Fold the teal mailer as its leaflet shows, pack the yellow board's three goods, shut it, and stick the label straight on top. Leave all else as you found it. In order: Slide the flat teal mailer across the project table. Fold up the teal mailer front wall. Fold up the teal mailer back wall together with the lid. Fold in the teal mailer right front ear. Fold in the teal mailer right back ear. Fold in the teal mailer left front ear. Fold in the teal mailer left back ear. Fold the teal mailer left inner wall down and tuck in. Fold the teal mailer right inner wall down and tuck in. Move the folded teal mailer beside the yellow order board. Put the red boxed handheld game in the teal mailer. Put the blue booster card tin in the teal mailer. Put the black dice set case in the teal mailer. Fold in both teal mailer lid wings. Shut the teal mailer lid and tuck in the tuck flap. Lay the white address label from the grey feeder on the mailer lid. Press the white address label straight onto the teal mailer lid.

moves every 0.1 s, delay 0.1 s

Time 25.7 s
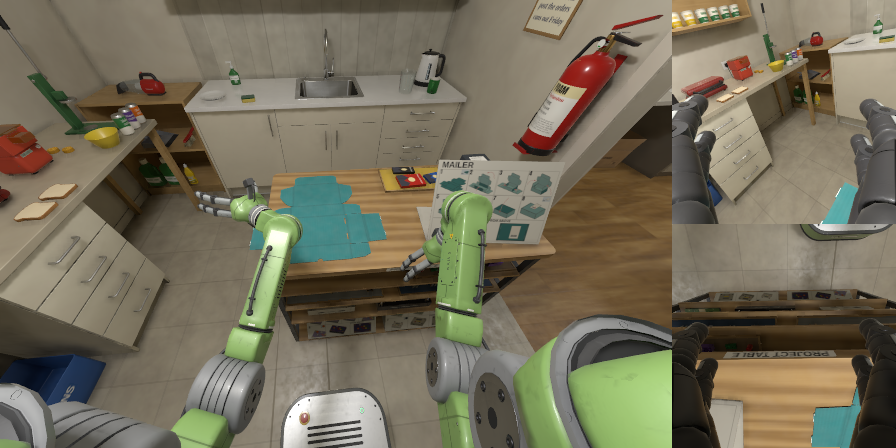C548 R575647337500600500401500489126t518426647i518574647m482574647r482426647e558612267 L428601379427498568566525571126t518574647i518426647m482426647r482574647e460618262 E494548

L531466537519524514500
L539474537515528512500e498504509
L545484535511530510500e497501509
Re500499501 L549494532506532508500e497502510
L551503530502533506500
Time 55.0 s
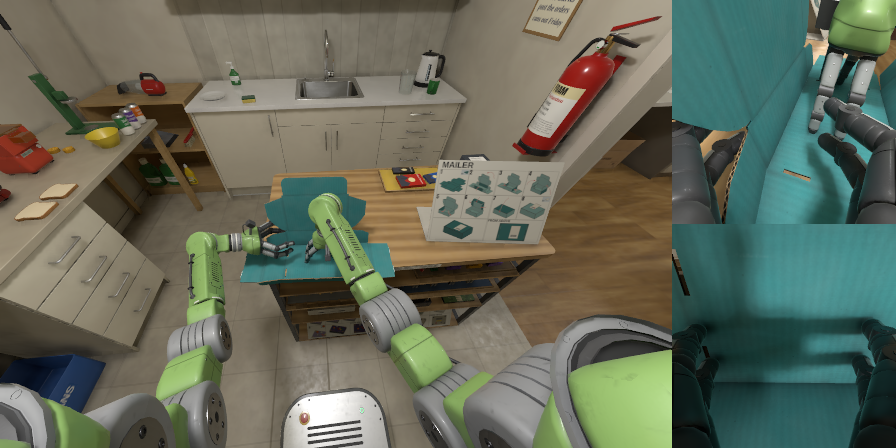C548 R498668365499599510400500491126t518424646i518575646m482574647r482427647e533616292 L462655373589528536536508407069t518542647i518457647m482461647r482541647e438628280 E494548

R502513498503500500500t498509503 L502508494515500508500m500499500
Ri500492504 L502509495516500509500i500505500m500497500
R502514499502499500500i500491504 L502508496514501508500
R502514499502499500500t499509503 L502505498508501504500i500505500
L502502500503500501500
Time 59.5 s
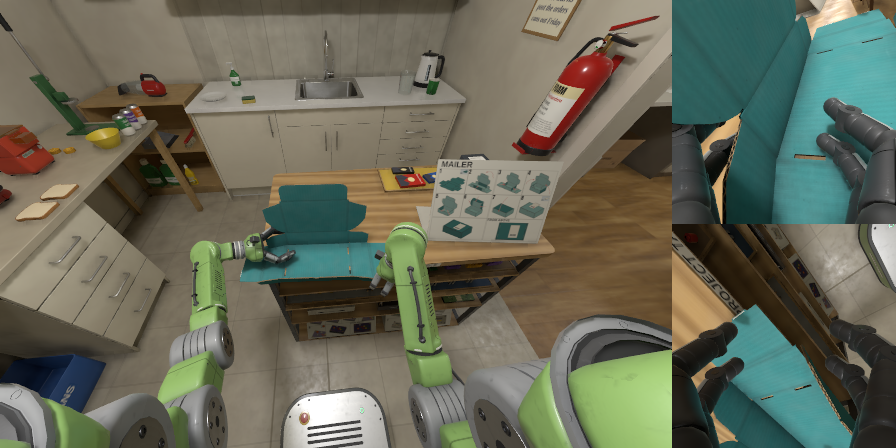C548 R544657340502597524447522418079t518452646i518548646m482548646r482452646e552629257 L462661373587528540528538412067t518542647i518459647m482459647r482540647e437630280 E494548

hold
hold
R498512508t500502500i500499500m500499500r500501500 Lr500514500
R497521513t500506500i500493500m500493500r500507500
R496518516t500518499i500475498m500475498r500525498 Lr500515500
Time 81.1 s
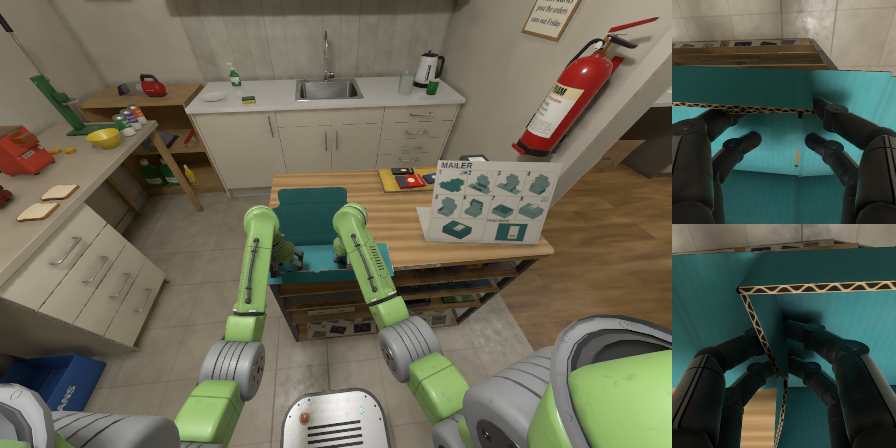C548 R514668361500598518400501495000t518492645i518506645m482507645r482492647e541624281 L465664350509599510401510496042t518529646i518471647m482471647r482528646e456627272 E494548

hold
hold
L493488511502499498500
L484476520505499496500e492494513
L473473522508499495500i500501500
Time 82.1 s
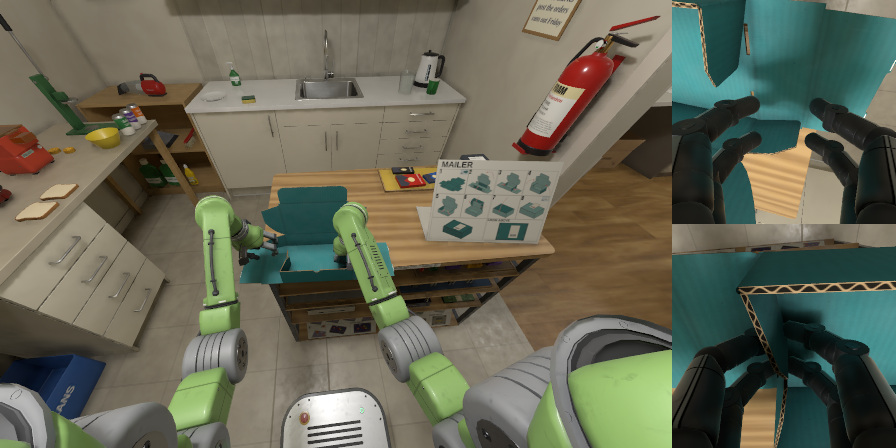C548 R515667361500598518400501495000t518492645i518506645m482507645r482492647e542623281 L441654361521594528404525488042t518529646i518471647m482471647r482528646e446626276 E494548

L460518524504488492500
L465518529503487493500
L476516535502487494500
L489512540502487495500
L502508537501490498500
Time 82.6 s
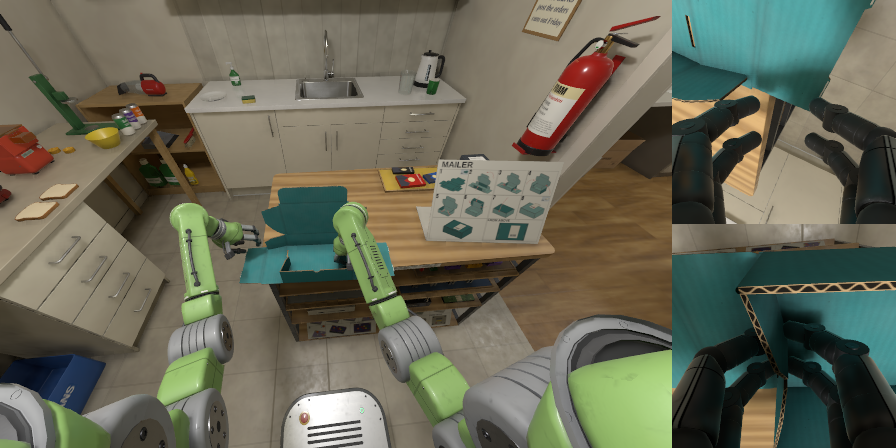C548 R515667361500598518400501495000t518492645i518506645m482507645r482492647e542623281 L426662377526589538413538470042t518529646i518471647m482471647r482528646e438624284 E494548

L512505530501494500500
L520504517
L523503504500499500500
L521503490
L514502481
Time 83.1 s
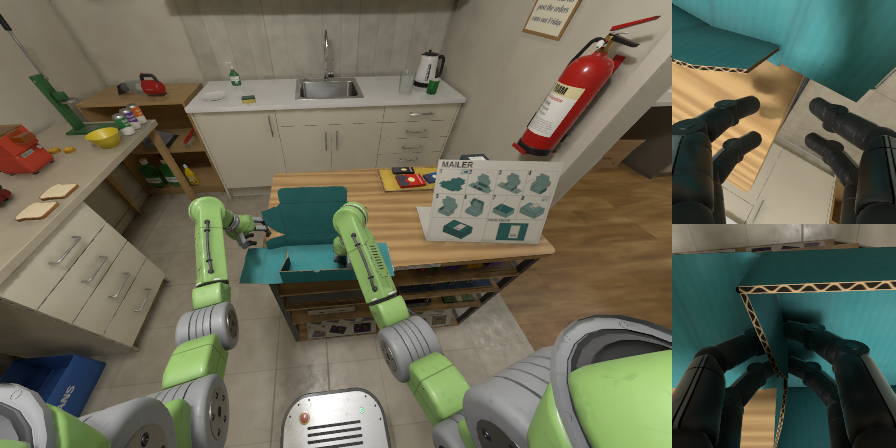C548 R515667361500598517400501495000t518492645i518506645m482507645r482492647e542623281 L434663383524589540415539465042t518529646i518471647m482471647r482528646e441624286 E494548

L511503475500503501500
L510502473500506501500
L514501475499511502500
L518501477499514504500
L522501480500515505500
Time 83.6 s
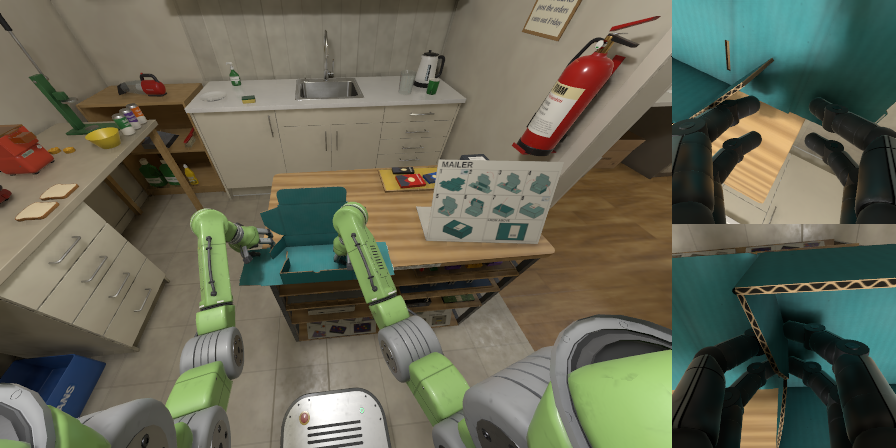C548 R515667361500598517400501495000t518492645i518506645m482507645r482492647e542623281 L441663369526589537409535477041t518529646i518472647m482471647r482528646e445629276 E494548

L525501482500515504500
L527501486500512503500
L528502491500509502500
L529502499500505501500
L529502507
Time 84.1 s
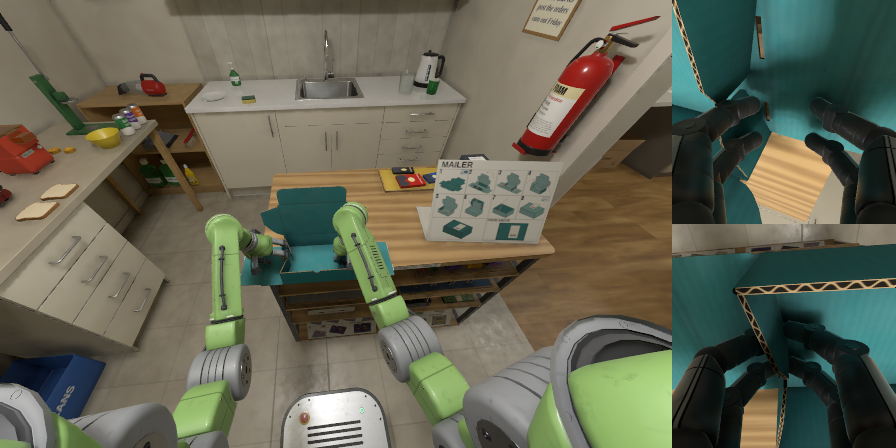C548 R515667361500598518400501495000t518492645i518506645m482507645r482492647e542623282 L455663362527590533405530495041t518529646i518472647m482472647r482528646e450631270 E494548

L525502514
L520502519
L514501519
L509501517m500498500
L503501511
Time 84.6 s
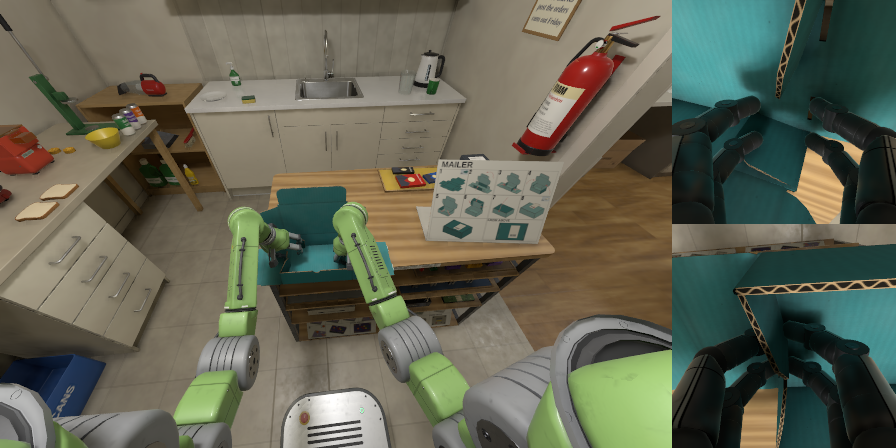C548 R514667361500598518400501495000t518492645i518506645m482507645r482492647e542623281 L465663369527591532405530495041t518529646i518472647m482472647r482528646e453629276 E494548

L499499503
L494489491
L487480481
L478477478499501499500m500499500
L469480481497501499500
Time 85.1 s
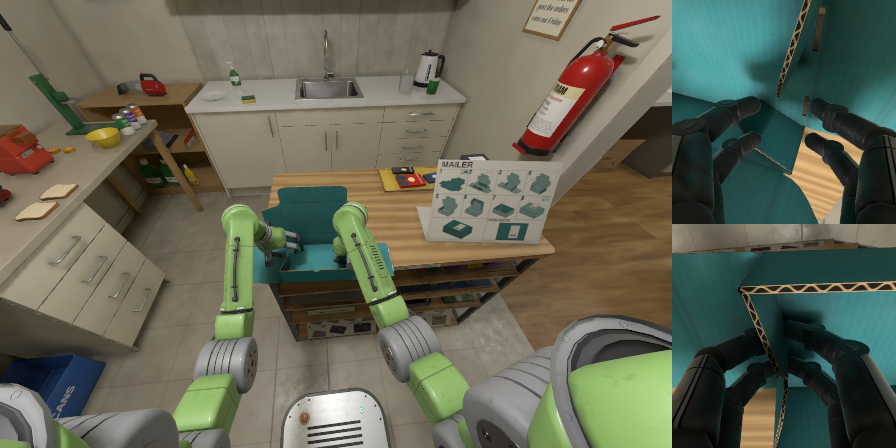C548 R514667361500598518400501495000t518492645i518506645m482507645r482492647e541623281 L460656363528590533405531496041t518529646i518472647m482471647r482528646e451628272 E494548

L460488488494502497500
L455497492491504495500m500501500
L454503492489505493500
L457507489488505491500
L461510485488505490500e475484513
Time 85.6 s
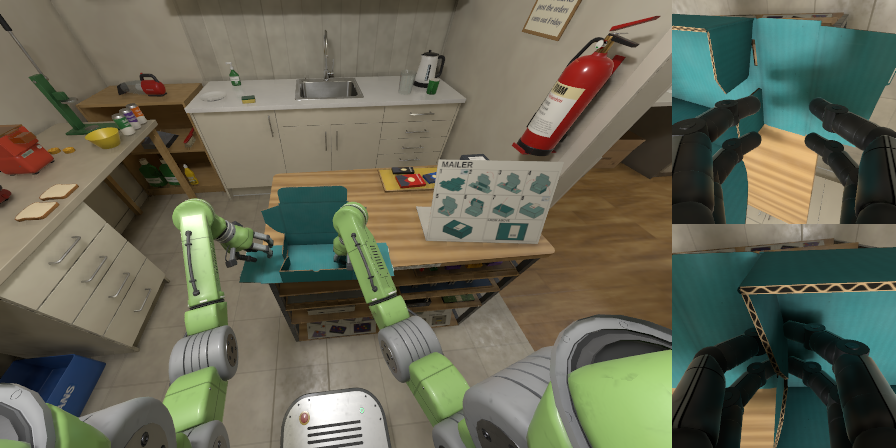C548 R515667361500598518400501495000t518492645i518506645m482507645r482492647e542623281 L439653356539590517409540497041t518529646i518472647m482471647r482528646e441620277 E494548

Re502509493 L464512482489506489500e475482511
L467514479489506488500
L470516477489506488500
L476521476490506488500
L481524476491506489500
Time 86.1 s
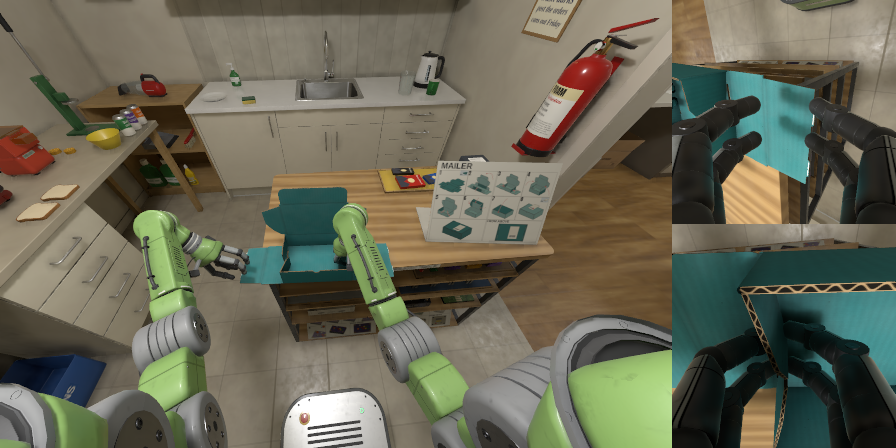C548 R515668361500598518400501495000t519492645i518506645m482507645r482492647e542624281 L423662343559580496420559497041t518529646i518472647m482471647r482528646e428612282 E494548

L489517484494504493500
hold
hold
hold
hold
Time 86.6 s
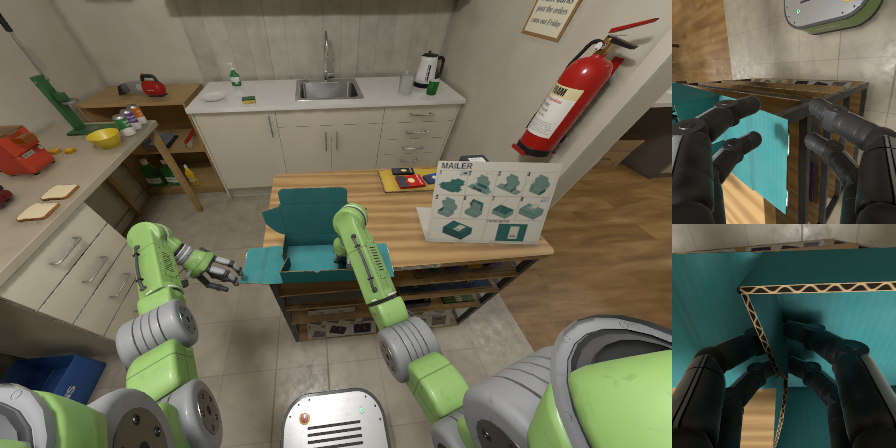C548 R515668361500598518400501495000t519492645i518506645m482507645r482492647e542624281 L421665338564576490423564497041t518529646i518472647m482471647r482528646e425610283 E494548

hold
hold
L501501501
hold
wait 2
R499520498503500501500 L506512501e504505498
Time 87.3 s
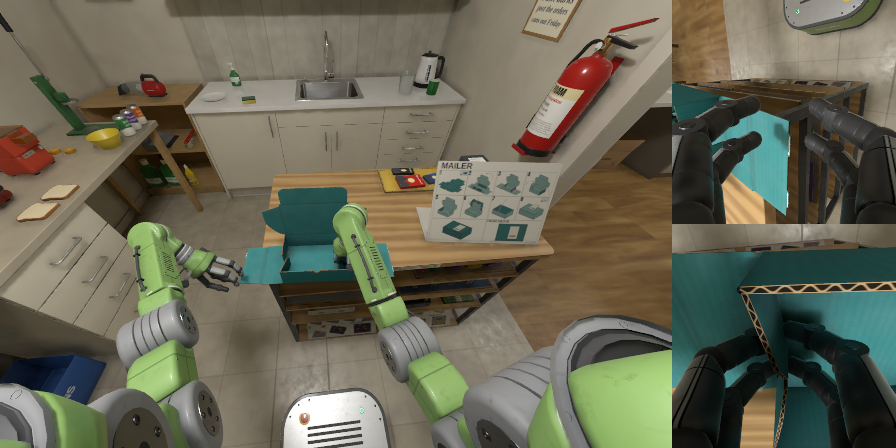C548 R515668361500598518400501495000t519492645i518506645m482507645r482492647e542624281 L421666338564576490423564497041t518529646i518472647m482471647r482528646e425611283 E494548

R499520497505500501500e503512489 L513521501500499500500e508511496
L519518503e510509496
L521506507e511503498
L523502508e511500499
Re503508492 L522499508e510498499
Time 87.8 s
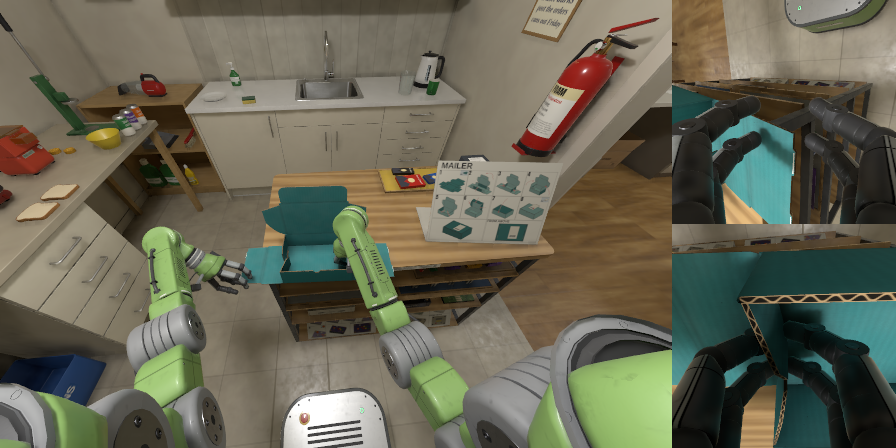C548 R515668361500598521400501495000t519492645i518506645m482507645r482492647e542625279 L429671339564576490423564496041t518529646i518472647m482471647r482528646e430614281 E494548

L515489505
L507479503500500501500
L505478502500499507500
L506483501501498513500
Re503510492 L509486501503497516500e520498482
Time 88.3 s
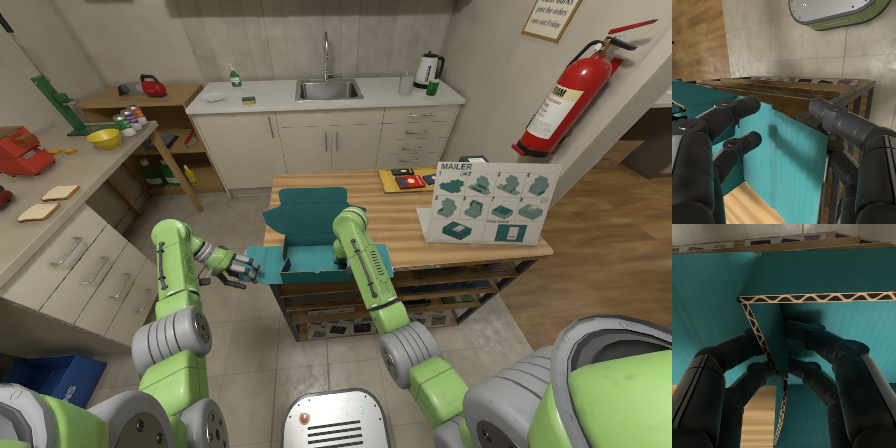C548 R515668361500598521400501495000t519492645i518506645m482507645r482492647e542626279 L435664340558581491419558495041t518529646i518472647m482471647r482529647e436610278 E494548

L510486501505497516500e520501479
L511486501507497515500e520505478
L511487501508496514500e519509477
Re502510493 L513487501508497515500e518511478
L514487501508497515500
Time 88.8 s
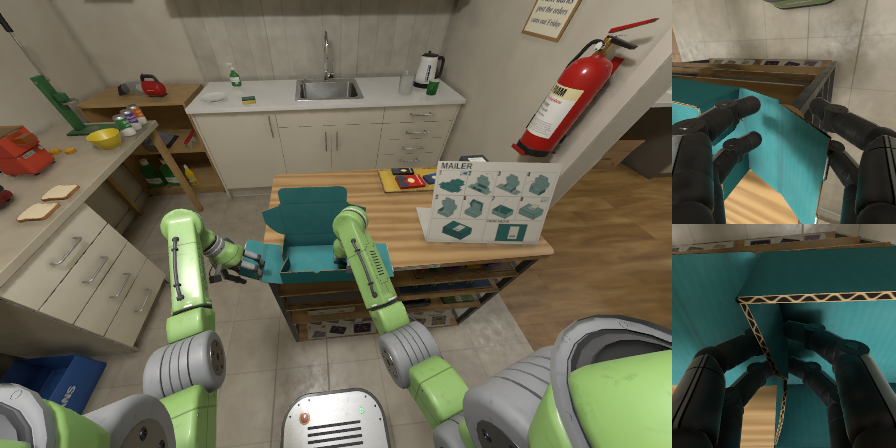C548 R515667361500598521400501495000t519492645i518506645m482507645r482492647e542626280 L439656340533594505406533495041t518529646i518472647m482471647r482530647e446612266 E494548

L516487502508498515500
L519487503508498515500r500498500
L524486503507499514500
L529485503507499513500
L532486504506500509500r500497499
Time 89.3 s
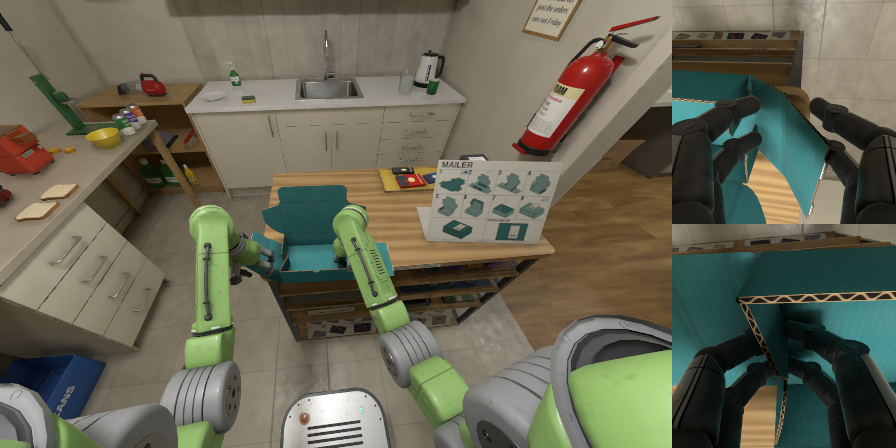C548 R515667361500598521400501495000t519492645i518506645m482507645r482492647e542625280 L449648341506598520400507494041t518529646i518472647m482471647r482531647e454616258 E494548

L534489504505500505500r500496499
L534493505503500502500
L533497505
L530503505499500500500
L527508505498500500500r500497500
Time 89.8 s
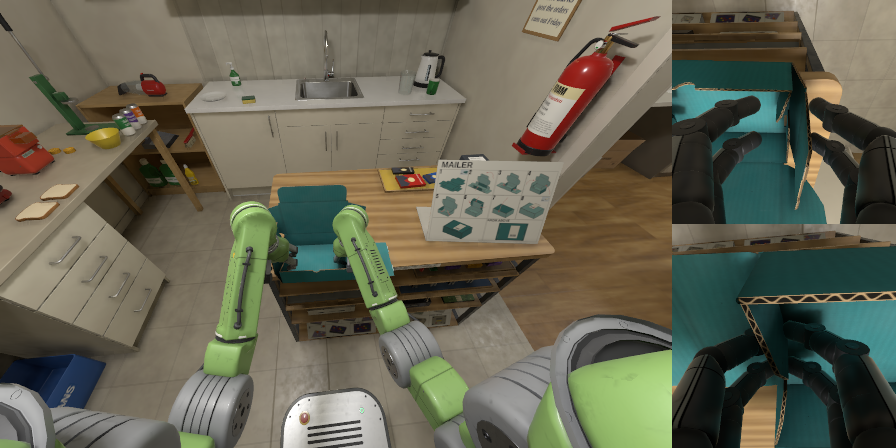C548 R514667361500598522400501495000t519492645i518506645m482507645r482492647e542625280 L466643343498596527400499494041t518529646i518472647m482471647r482529647e458615258 E494548

L524514504498501499500r500497500
L518515503t500502500i500497500m500498500r500499500
L494502502
L467488501501500499500t500503500i500497500m500497500r500498499
L451484500t500505500i500495500m500495500r500503500
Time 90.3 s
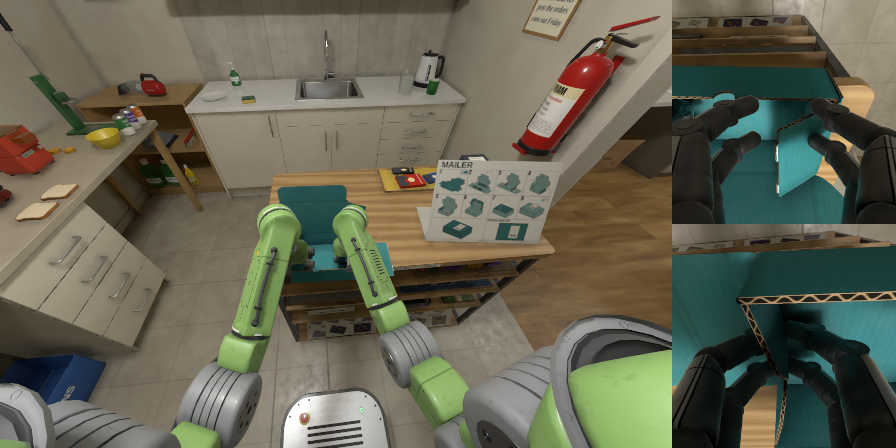C548 R514667361500598522400501495000t519492645i518506645m482507645r482492647e542625279 L471645343498597525400499494045t518531646i518469647m482470647r482530647e458615258 E494548

L447488500501500500500r500504500
L447487502501500501500r500505500
L449485504502500501500r500503500
L449487508
L449493511499500501500
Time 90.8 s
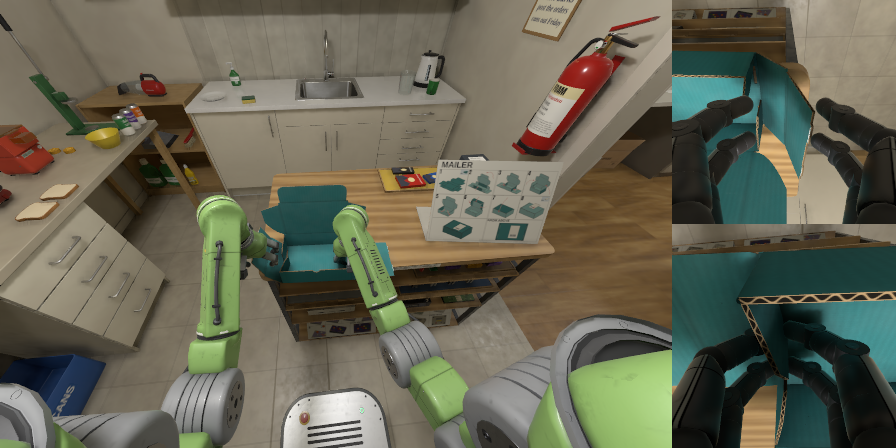C548 R514667361500598522400501495000t519492645i518506645m482507645r482492647e542625280 L444637343499596529400500494054t518535646i518465647m482465647r482535646e452612259 E494548

L448499514498500501500
L448504515497500500500
L454513515496499500500
L463523515496499501500
L475538513495500501500
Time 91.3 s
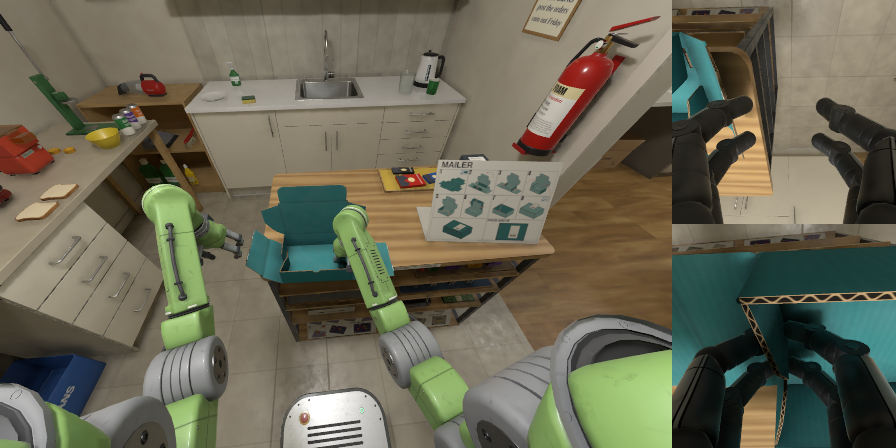C548 R515667361500598522400501495000t519492645i518506645m482507645r482492647e542625279 L418639349499597524400501494054t518535646i518465647m482465647r482535646e443610270 E494548

L486545511495500501500
L495532507496500501500
L499513504
hold
hold
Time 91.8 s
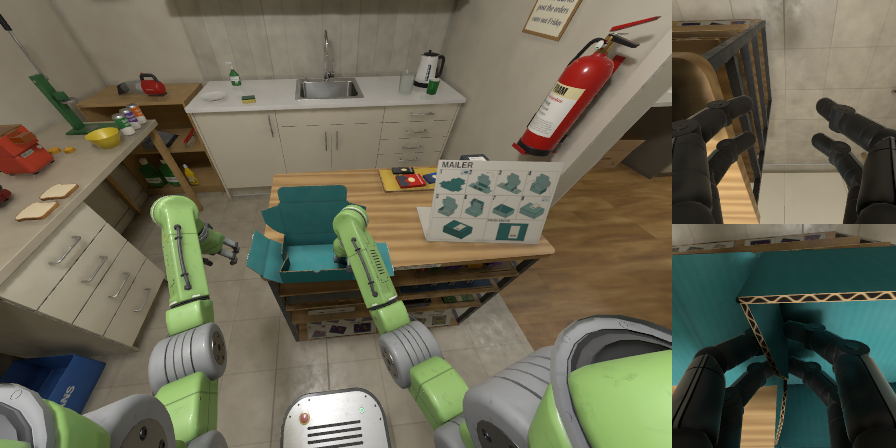C548 R515667361500598521400501495000t519492645i518506645m482507645r482492647e542625279 L413652352499598517400500495054t518535646i518465647m482465647r482535646e442614274 E494548

L516499502i500501500m500501500
L532496503500499500500t500495499i500507499m500507499r500493499
L539494503t500499500i500501500m500501500r500499500
L538494503
L533493503
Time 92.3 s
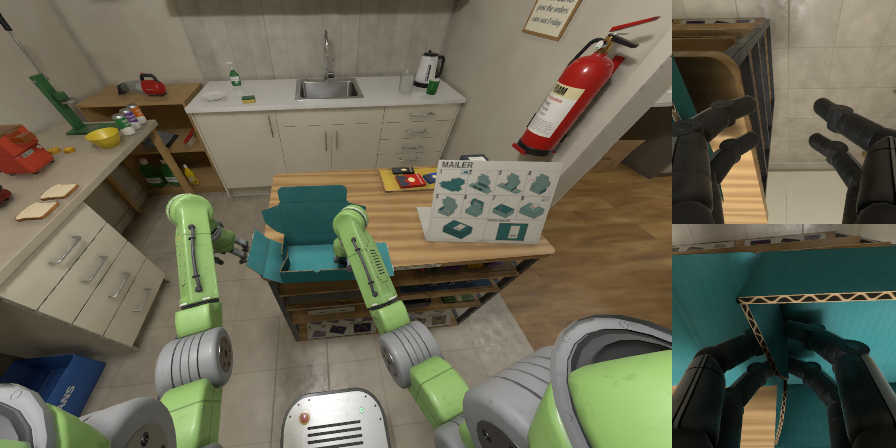C548 R514667361500598522400501495000t519492645i518506645m482507645r482492647e542625279 L425650352498598518400499494049t518533646i518468646m482468646r482532646e447613271 E494548

L528492503t500498500i500502500m500502500r500497500
L525491504t500496499i500506499m500507499r500494499
L524491504t500484496i500523494m500523494r500477494
L523491503t500472490i500538484m500539484r500462484
L524491503t500472490i500537483m500537483r500463483
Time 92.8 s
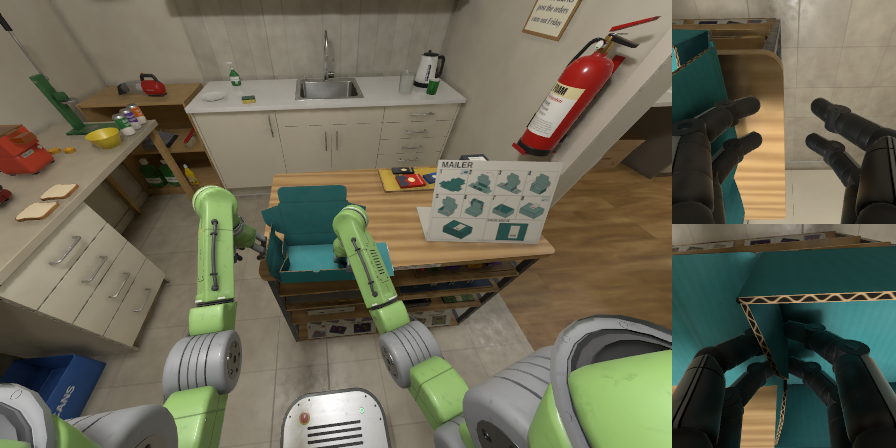C548 R515667361500598521400501495000t519492645i518506645m482507645r482492647e542625279 L440645353498598518400499494025t518523644i518482643m482482643r482519643e451610271 E494548

L531492504t500512505i500480507m500482506r500517506
L537495505i500465512
L535502504i500461510
L528510503i500474503m500490502
L522515503t500500499i500484500
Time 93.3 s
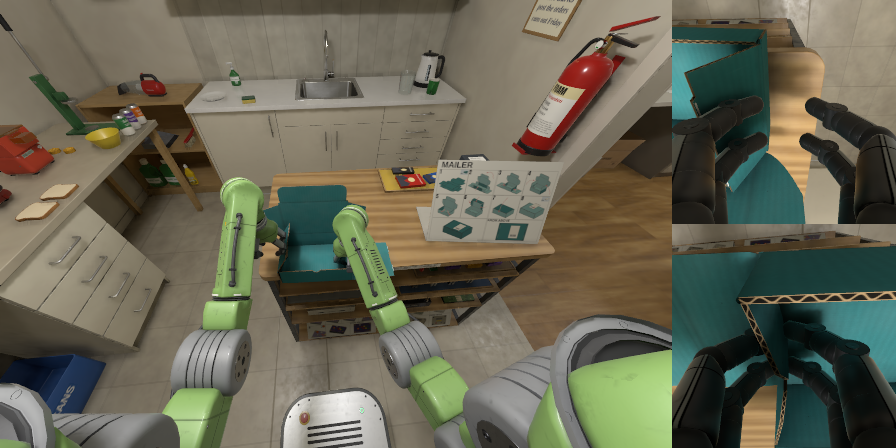C548 R514667361500598522400501495000t519492645i518506645m482507645r482492647e542625279 L456643354498598518400499494045t518528647i518467648m482473646r482527646e456608272 E494548

L517518504t500499499i500489500
L512521503t500501500i500492500
L507522502t500501500i500497500
L504523502i500501500
L501524502i500504500
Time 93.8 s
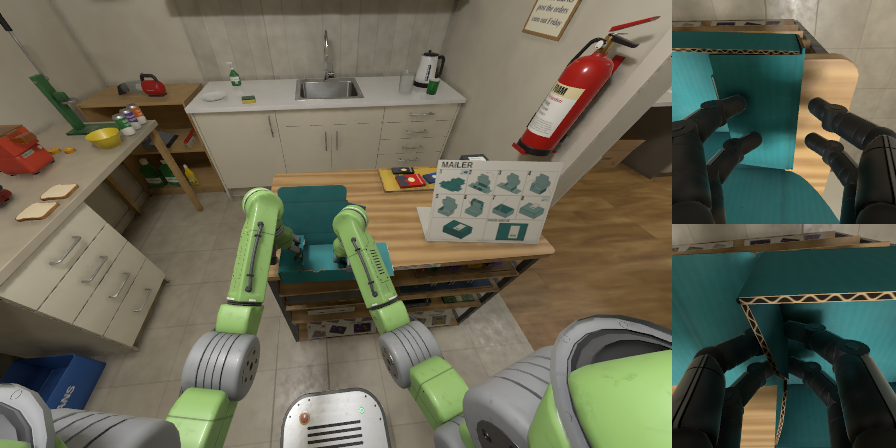C548 R514667361500598522400501495000t519492645i518506645m482507645r482492647e542625279 L463652355499598517400500494054t518528646i518459647m482472647r482528647e458613271 E494548

L500524502i500506500
L499521502t500498500i500500499m500503500r500497500
L497515502496500500500t500497500i500504499m500506499r500494499
L495509502493499500500t500495499i500507499m500510498r500491498
L495505503t500494499i500509499m500510498r500492498
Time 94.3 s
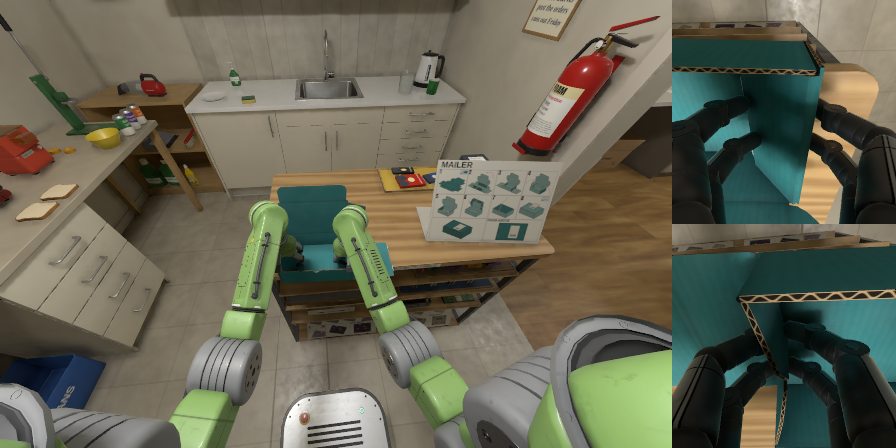C548 R514667361500598522400501495000t519493645i518506645m482507645r482492647e542625280 L463661355499599514400500494047t518526646i518464646m482472646r482525646e458615273 E494548

L495505502498500500500t500495499i500508499m500510498r500493499
L495504501m500509498
L495503501t500495499i500506499m500512497r500492498
L495502502t500494499i500507499m500513497r500492498
L495501502t500494499i500508499m500514497r500491498
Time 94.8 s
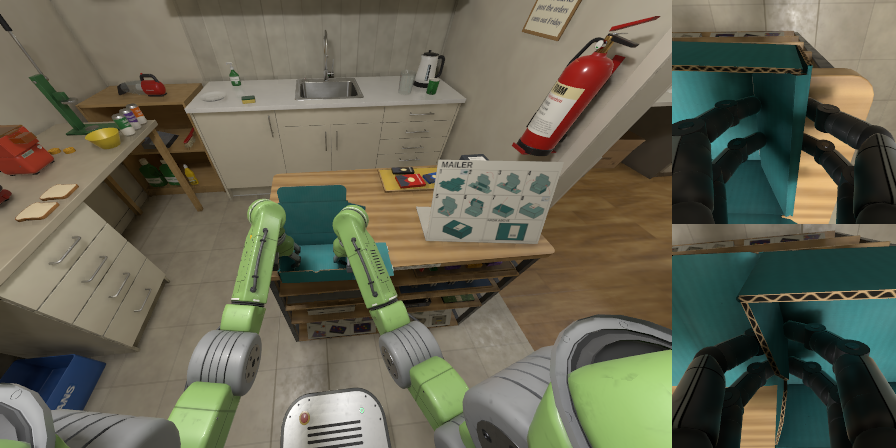C548 R514667361500598522400501495000t519493645i518506645m482507645r482492647e542625279 L461662355499599511400500494028t518519645i518474645m482478646r482517644e457615273 E494548

L496501502t500494499i500508498m500515496r500490498
L496501502t500493498i500508498m500515495r500489497
Lt500493498i500508498m500516495r500489496
Lt500493498i500508498m500516494r500488496
Lt500493498i500508498m500515494r500488496
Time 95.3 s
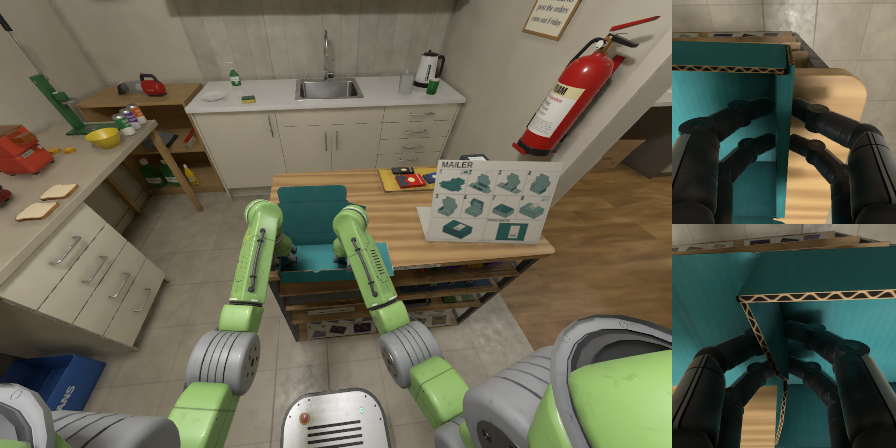C548 R514667361500598522400501495000t519492645i518506645m482507645r482492647e542625279 L459662355499599511400500493008t518510643i518486643m482488645r482509643e457615273 E494548

Lt500493498i500507498m500517493r500487495
Lt500493497i500508497m500518492r500486494
Lt500492496i500509496m500519491r500485492
Lt500491496i500510496m500520490r500484492
Lt500490495i500511495m500522489r500482491
Li500512495m500523489r500481491
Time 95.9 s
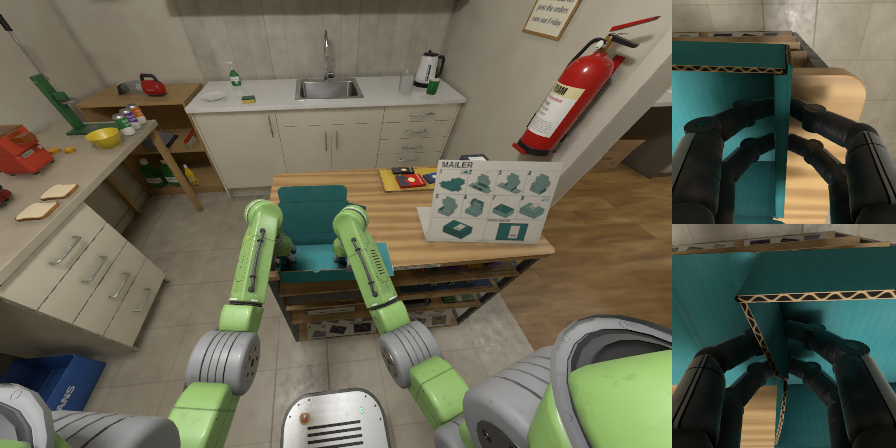C548 R514667361500598522400501495000t519492645i518506645m482507645r482492647e542625279 L459662355499599511400500493004t518508643i518488643m482488645r482508643e457615273 E494548

Lt500489495i500513494m500524488r500480490
Lt500488494i500514493m500525487r500480489
L500502501t500487493i500515493m500526486r500478488
L500504501
L500505502t500490495i500510495m500521489r500483491
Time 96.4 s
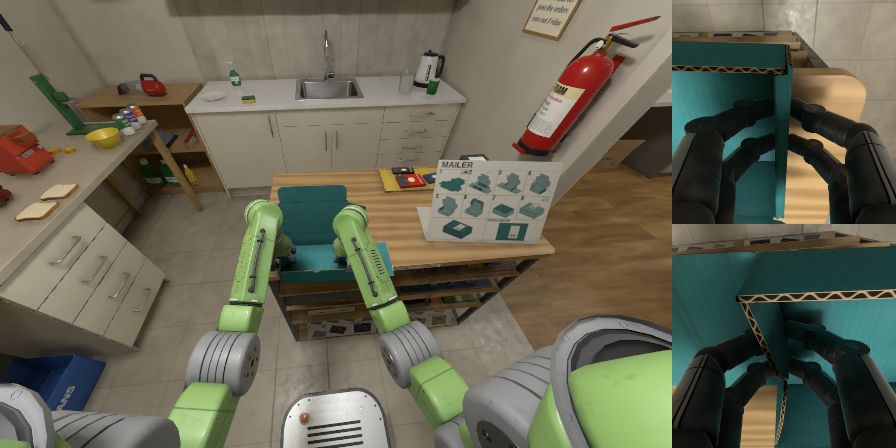C548 R514667361500598522400501495000t519492645i518506645m482507645r482492647e542625279 L459662355499599511400500494004t518508643i518488643m482489645r482508644e457615273 E494548

L500507502t500493497i500507497m500518491r500486493
L500510502t500495498i500505499m500516493r500488495
L500512502t500496498i500503499m500514494r500490496
L500514501t500497499i500502500m500513495r500491497
L500516501m500512495r500492497
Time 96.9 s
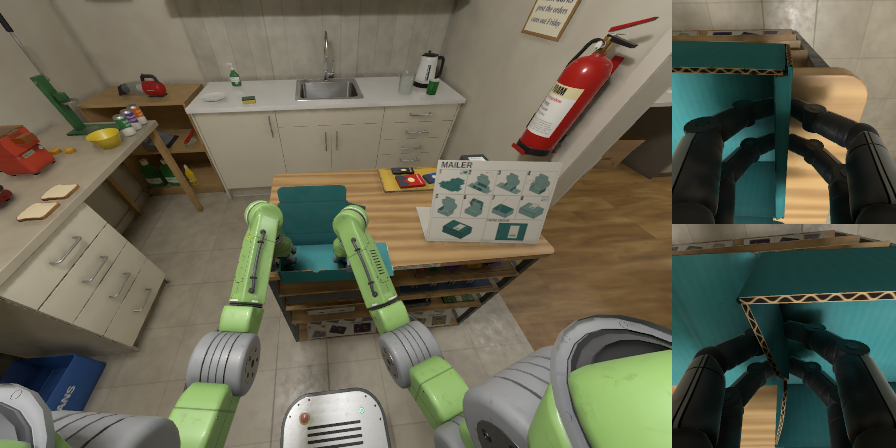C548 R514667362500598522400501495000t518493645i518506645m482507645r482492647e542626280 L459663355499599513400500494005t518509643i518488643m482489644r482509644e457616273 E494548

Lt500497499i500501500m500511496r500492497
L500512502m500510496r500492497
L500510501m500510497r500493497
Lt500497499i500501500
Lm500509497r500493498
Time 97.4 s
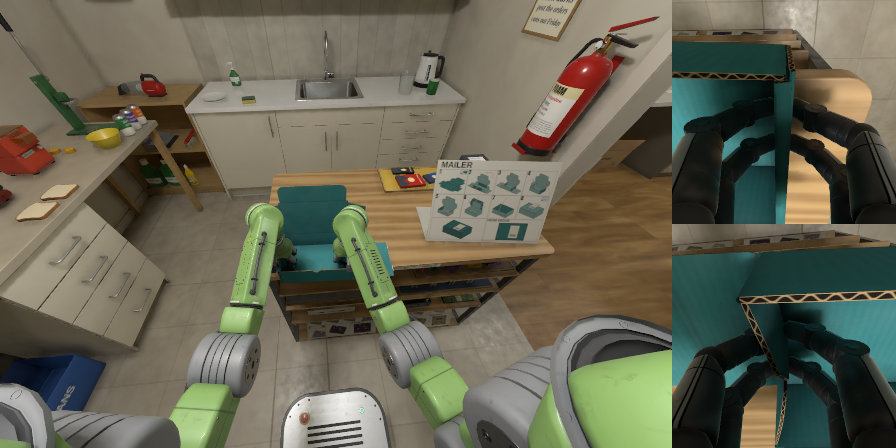C548 R514667362500598522400501495000t519493645i518506645m482507645r482492647e542625280 L459665355499599512400500494006t518509644i518487643m482489644r482509643e457616273 E494548

hold
hold
L500510501
L500512501
L500511501
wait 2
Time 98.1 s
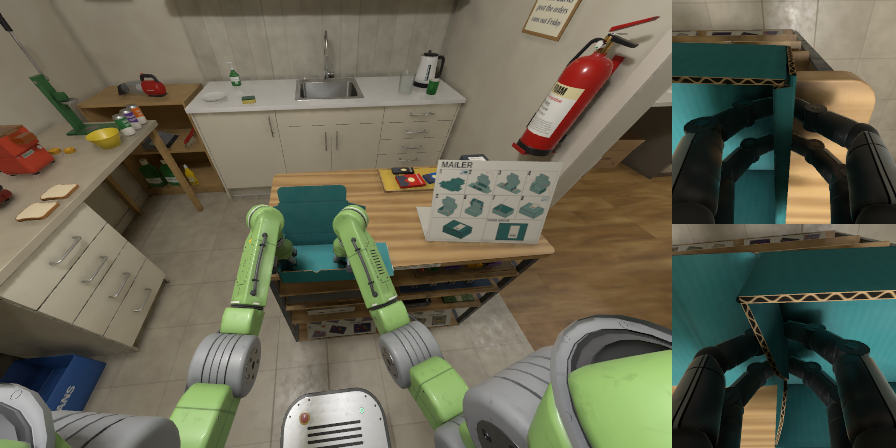C548 R514667361500598522400501495000t519493645i518506645m482507645r482492647e542625280 L459666355499599512400500494006t518509644i518487643m482489644r482509644e457617273 E494548

L500502501t500499500i500501500m500504499r500496499
L500497501t500499500i500501500m500501500r500499500
L501497501t500501500i500499500m500499500r500501500
L502497502t500501500i500498500m500499500r500501500
L503498502t500502499i500497500m500498499r500502499
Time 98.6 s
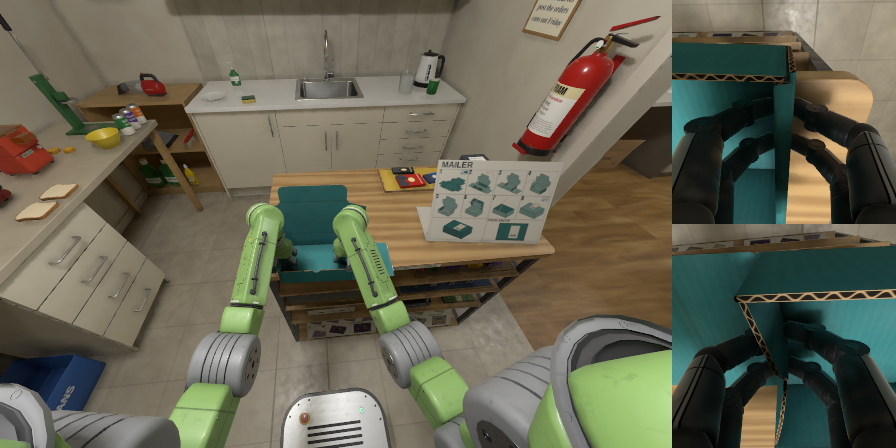C548 R514667361500598522400501495000t519492645i518506645m482507645r482492647e542625279 L460665355499599511400500493010t518512645i518486644m482486645r482512645e457616272 E494548

L504497502t500502499i500497500m500498499r500502499
L504497502t500511500i500489501m500491500r500511500
L503497502t500516501i500483502m500486501r500516501
L503496501t500516501i500482502m500485501r500516501
L503497501500500500500t500506501i500489501m500488501r500508501
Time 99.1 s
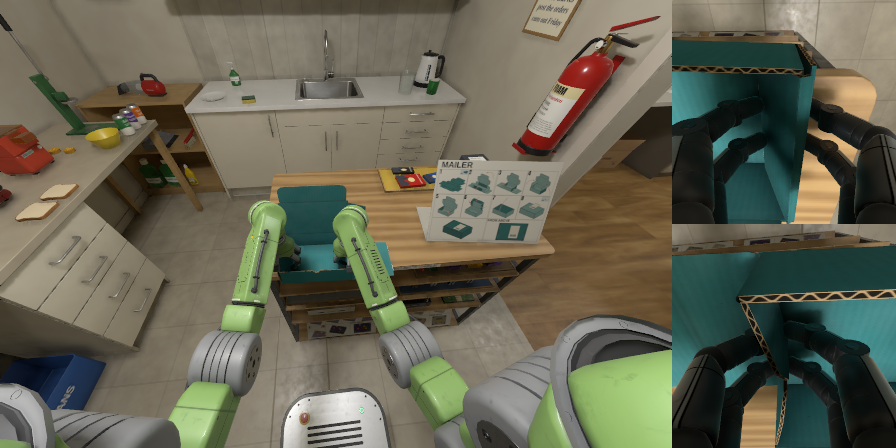C548 R514667361500598522400501495000t519493645i518506645m482507645r482492647e542625279 L462663355499599511400500493044t518529646i518469646m482472646r482528646e457615273 E494548

L502497501507500501500t500500501i500498501m500492501r500501501
L501497501514500501500m500499501
L500497500517500501500i500503500m500504500r500498500
L500497501518500501500t500499500i500503500m500506500
L500497501518500501500i500503500
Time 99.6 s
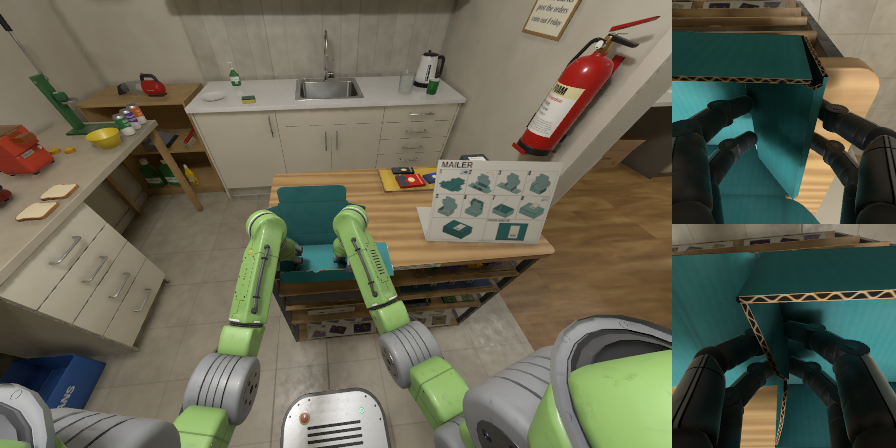C548 R514667361500598522400501495000t519493645i518506645m482507645r482492647e542625279 L463660355497594534400500493047t518529647i518466647m482469647r482529647e457621261 E494548

L500497501518500501500i500503500
L500497501518500501500
L500497502519500501500
L500497502519500501500i500502500
L500498502519500501500
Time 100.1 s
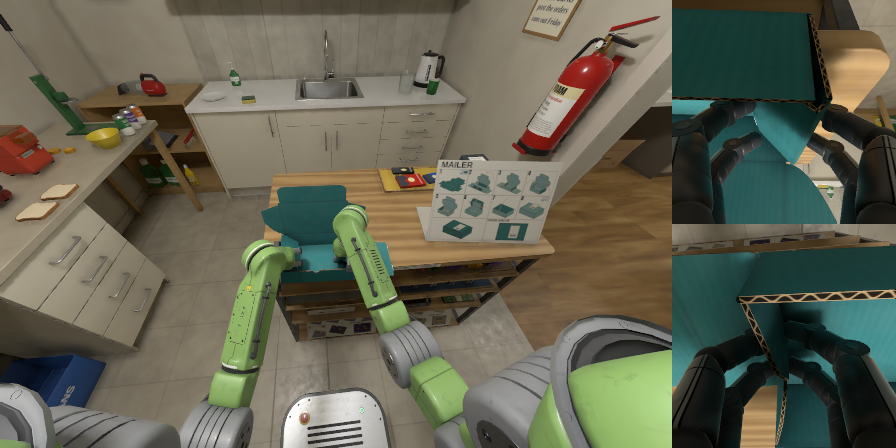C548 R514667361500598522400501495000t519493645i518506645m482507645r482492647e542625279 L463657356496578563400500493045t518529647i518468647m482471647r482529647e456628244 E494548

L500498502518500502500
L501498502518500502500i500501500
L501498502519500501500
L500499501518500501500t500497500m500503500r500497500
L499500501511500501500t500493499i500511498m500511498r500490498
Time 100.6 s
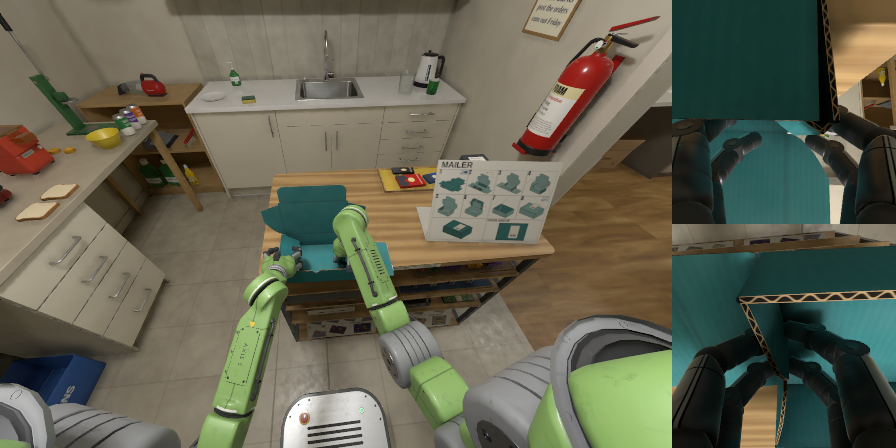C548 R514667361500598522400501495000t519493645i518506645m482507645r482492647e542625280 L463654356494553585400499493044t518528647i518469647m482472647r482528647e454633229 E494548

L497501502504500500500t500479493i500531489m500530489r500471489
L496502503t500468485i500545478m500542477r500458477
L497502503t500468483i500538479m500536477r500464478
L498502502t500471485i500525488m500526485r500473485
L499502502t500473486i500519491r500474486
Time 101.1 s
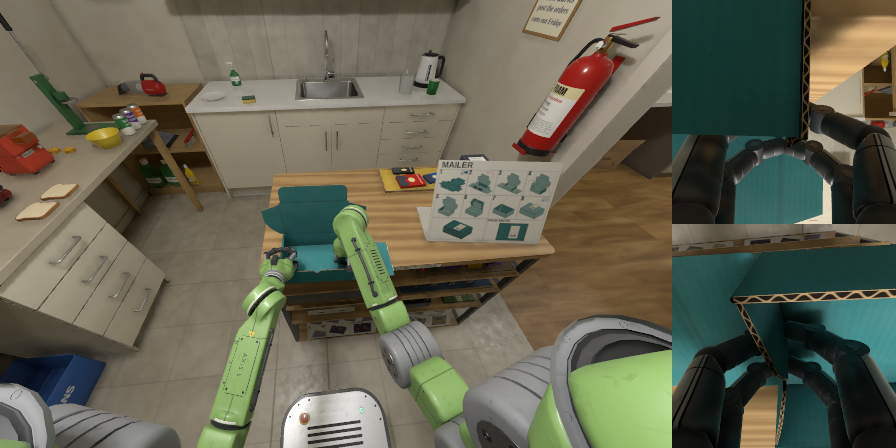C548 R515667361500598522400501495000t518492645i518506645m482507645r482492647e542625279 L461654356494550587400499493003t518513642i518495639m482495639r482505638e454633227 E494548

L499501502t500473485i500522489m500527483r500473484
L498501502t500472484i500526486m500530480r500470481
L497501502t500472484i500528485m500531479r500469480
L497501502t500474486i500526487m500529482r500472482
Lt500474485i500528484m500530480r500471480
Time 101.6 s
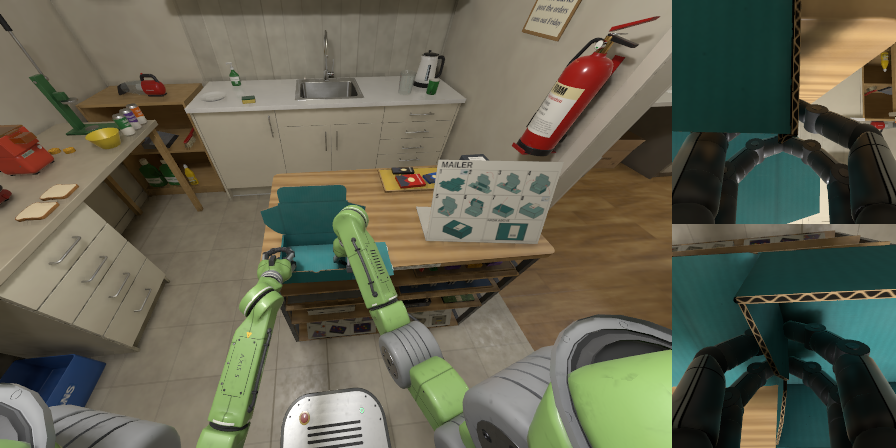C548 R514667361500598522400501495000t518493645i518506645m482507645r482492647e542625279 L460654356494550587400500493002t518510643i518492642m482495641r482504641e454633227 E494548

L498501503500500500500t500473483i500531481m500532477r500469478
hold
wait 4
L498502504492500500500t500479487i500524487m500526483r500475484
L498503506484500499500t500485492i500516494m500518490r500483491
L498504507480500499500t500488494i500511497m500514493r500487494
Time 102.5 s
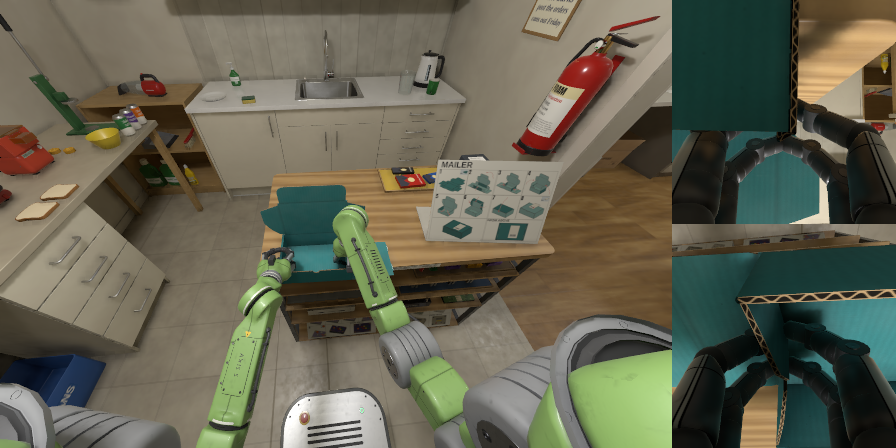C548 R514667361500598522400501495000t518493645i518506645m482507645r482492647e542625280 L460654357494555583400500493003t518510644i518491642m482495641r482505641e454632231 E494548

L499505507480500499500t500490495i500508498m500510495r500490495
L499507507480500499500t501492496i500505499m500508496r500493496
L498509507479500500500t501493496i500504499m500506498r500495497
L499512507480500502500i500503499m500505499r500496499
L500516507482499505500t500494497i500502499m500504501r500497500
